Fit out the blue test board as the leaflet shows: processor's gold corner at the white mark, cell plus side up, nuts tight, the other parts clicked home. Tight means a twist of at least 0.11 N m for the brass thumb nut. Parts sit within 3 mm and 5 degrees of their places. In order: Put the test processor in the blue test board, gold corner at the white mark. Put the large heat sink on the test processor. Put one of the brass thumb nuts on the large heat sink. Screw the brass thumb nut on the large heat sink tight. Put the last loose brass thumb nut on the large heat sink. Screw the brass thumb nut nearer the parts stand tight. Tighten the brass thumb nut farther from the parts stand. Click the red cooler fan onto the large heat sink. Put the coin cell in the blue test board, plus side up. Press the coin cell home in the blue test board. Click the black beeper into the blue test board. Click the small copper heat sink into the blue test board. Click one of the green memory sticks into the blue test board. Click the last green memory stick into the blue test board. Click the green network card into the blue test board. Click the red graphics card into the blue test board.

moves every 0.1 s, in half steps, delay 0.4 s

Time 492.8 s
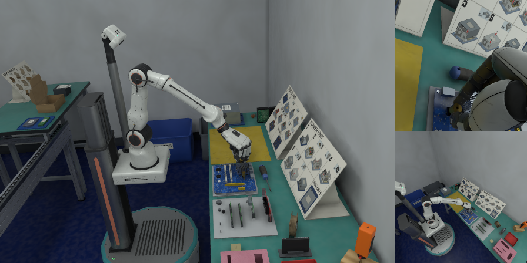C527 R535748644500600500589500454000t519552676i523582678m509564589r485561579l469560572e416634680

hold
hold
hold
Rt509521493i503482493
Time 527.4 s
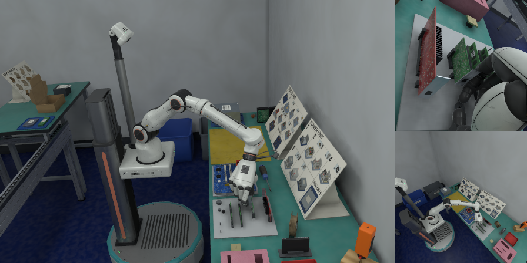C527 R535761575498600498454497411003t525549655i526583657m509563592r486558582l469558575e464666661

Rm500500502l501499502
hold
hold
R496482509
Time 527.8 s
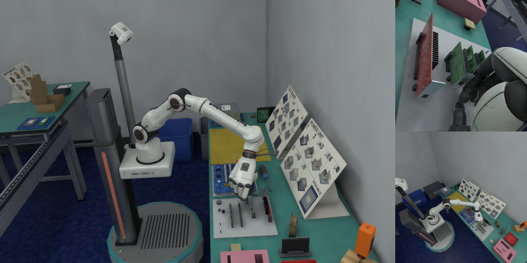C527 R535758575499600497454497411003t525549655i525583657m509563594r486559584l470558576e463665661

R490468519
R475464536
R460474552500498500500
R447484557500496500500
R436494553500492500500
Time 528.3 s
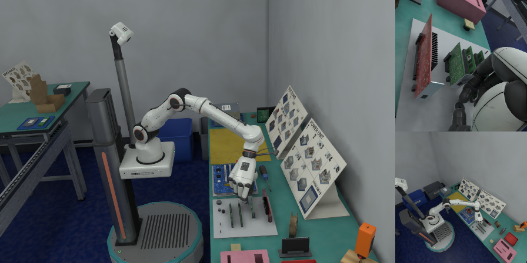C527 R535757575498600498454497411003t525549655i525583657m509563595r486558585l470557577e463664662

R429502548500488500500t500503499i501497499m500500501
R430502546500486502500
R431502548502486502500t500504498i501496498m500500499r500501499l500501499
R436502553502484502500m500500497r500501498l500501498
